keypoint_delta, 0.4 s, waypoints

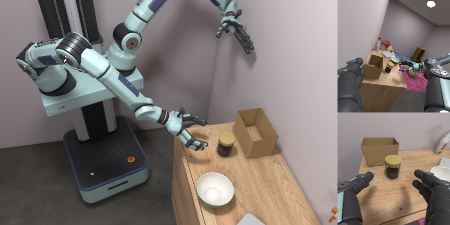R 160 976 835, 89 46 -8, -8 0 -100, 105, tips 0 -65 177, 15 63 178, -15 63 178. L 328 756 1231, -3 12 -99, -90 -43 -3, 152, tips 0 92 177, 15 -91 178, -15 -91 178. Camera 1103, 1 71 70, 100 -2 0

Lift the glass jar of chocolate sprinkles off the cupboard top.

R523515502499504505499504496t500500500i500501500m500501500 L500500500499499500499499500
